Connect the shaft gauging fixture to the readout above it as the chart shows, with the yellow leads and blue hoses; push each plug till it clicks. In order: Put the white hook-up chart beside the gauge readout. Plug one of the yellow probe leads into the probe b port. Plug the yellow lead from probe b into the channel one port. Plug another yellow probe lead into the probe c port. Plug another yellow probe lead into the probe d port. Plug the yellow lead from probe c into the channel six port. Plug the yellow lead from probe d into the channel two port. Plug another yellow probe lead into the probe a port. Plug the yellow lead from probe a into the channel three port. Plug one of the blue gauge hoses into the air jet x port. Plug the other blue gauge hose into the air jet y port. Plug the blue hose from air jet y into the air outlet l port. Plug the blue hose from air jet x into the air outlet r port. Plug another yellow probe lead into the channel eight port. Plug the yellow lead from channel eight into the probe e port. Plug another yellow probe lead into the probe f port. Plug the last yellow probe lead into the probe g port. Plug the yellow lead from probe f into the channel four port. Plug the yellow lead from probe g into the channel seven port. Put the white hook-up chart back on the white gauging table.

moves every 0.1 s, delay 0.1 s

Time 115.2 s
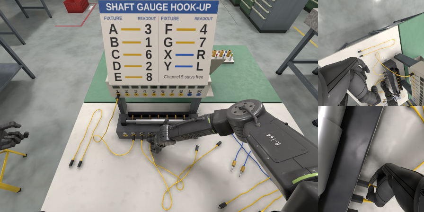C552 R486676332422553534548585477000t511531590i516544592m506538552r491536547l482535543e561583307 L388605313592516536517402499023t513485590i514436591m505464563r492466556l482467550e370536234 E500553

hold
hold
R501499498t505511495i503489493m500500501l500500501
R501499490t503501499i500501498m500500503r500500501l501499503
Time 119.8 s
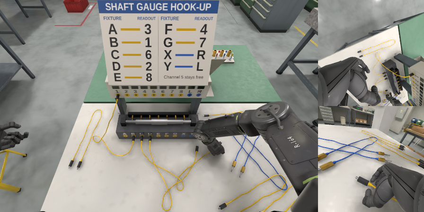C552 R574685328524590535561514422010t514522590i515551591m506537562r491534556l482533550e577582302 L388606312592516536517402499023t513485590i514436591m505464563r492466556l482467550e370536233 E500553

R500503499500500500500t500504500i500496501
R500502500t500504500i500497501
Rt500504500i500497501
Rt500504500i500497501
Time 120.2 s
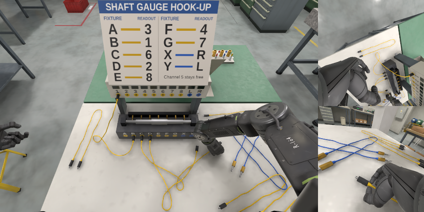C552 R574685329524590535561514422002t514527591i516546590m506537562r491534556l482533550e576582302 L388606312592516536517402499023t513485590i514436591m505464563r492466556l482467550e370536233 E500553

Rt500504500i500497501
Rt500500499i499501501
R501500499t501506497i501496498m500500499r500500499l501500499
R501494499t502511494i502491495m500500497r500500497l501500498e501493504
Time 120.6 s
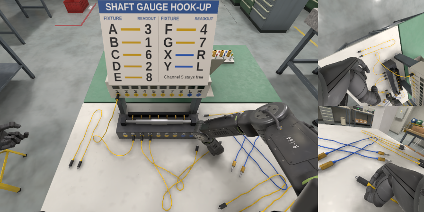C552 R574685329524590535561514422000t514528590i516545590m506537562r491534555l482533550e576582302 L388606312592516536517402499023t513485590i514436591m505464563r492466556l482467550e370536233 E500553

R501487499t502514492i503488493
R501480499t501511495i502490495m500500497l501500498
R501478499t501507497i501494497m500500497r500500498l500500498
R501483499i501495498r500500498
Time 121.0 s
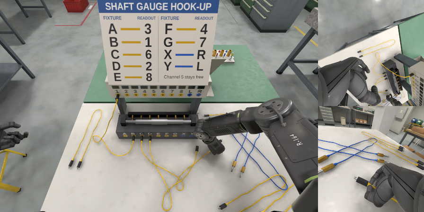C552 R574680328524590535561514422000t514530590i516543591m506537558r491533553l482533547e578577303 L388605312592516536517402499023t513485590i514436591m505464563r492466556l482467550e370536233 E500553

Rt501509496i501493496m500500497r500500498l500500498
Rt501507497i501495497r500500498
Rm500500498r500500498l500501498
Rm500500498r500501498
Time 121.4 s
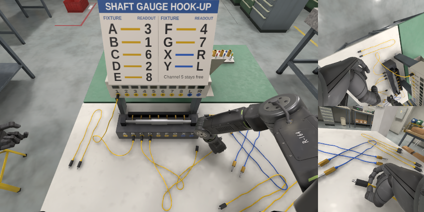C552 R574678328524590535561514422000t514530590i517544591m506537555r492533550l482534545e579576304 L388605312592516536517402499023t513485590i514436591m505464563r492466556l482467550e370536233 E500553

Ri500494497m500500498r500501498l500501498
hold
hold
R501487499
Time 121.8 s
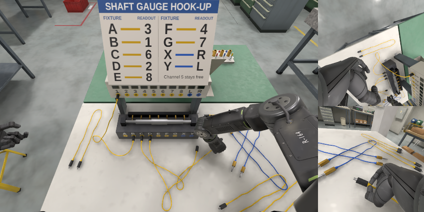C552 R574678328524590535561514422000t514530590i516544591m506537553r492534548l482534543e580576304 L388605312592516536517402499023t513485590i514436591m505464563r492466556l482467550e370536233 E500553

R500474499m500501499r500501499l500501499
R498456499502498502500
R495444499505495504500t502508497
R490435499507492506500t502509496i502492496r500501499e530447498
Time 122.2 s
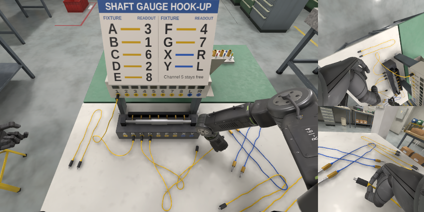C552 R573667328522590537562516423000t514530590i516544591m506538552r492535547l481535543e585567304 L388605312592516536517402499023t513485590i514436591m505464563r492466556l482467550e370536233 E500553

R485432499509490508500t502510495i502491494
R479432499510489509500t502512494i502490493
R473433500511488510500t503513493i503488492
R467436501511487511500t503514492e511454494
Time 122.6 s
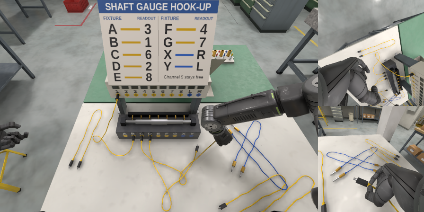C552 R567646329509587548568530433000t514530590i516543591m506538552r492536547l481535542e594552302 L388605312592516536517402499023t513485590i514436591m505464563r492466556l482467550e370536233 E500553

R462439502511487511500e504452497
R457443502510486512500i503488492
R453448503510485513500
R448455505510484515500
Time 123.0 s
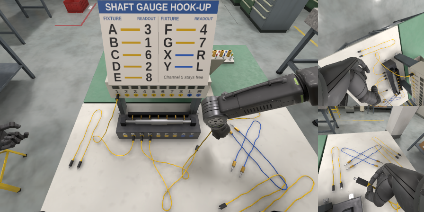C552 R553628330491581558572546448000t514530590i516543591m506538552r492536547l481535542e595538301 L388606312592516536517402499023t513485590i514436591m505464563r492466556l482467550e370536233 E500553

R445462506511484516500
R443472508510484517500
R442481509510484518500
R442492512509483518500
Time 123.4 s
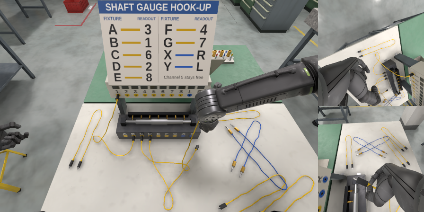C552 R534617333467570563570563466000t514530590i516543591m506538552r492536547l481535542e593535302 L388606312592516536517402499023t513485590i514436591m505464563r492466556l482467550e370536233 E500553

R444501514508483519500
R447511516507483519500
R450518518506482519500
R455526521506482520500
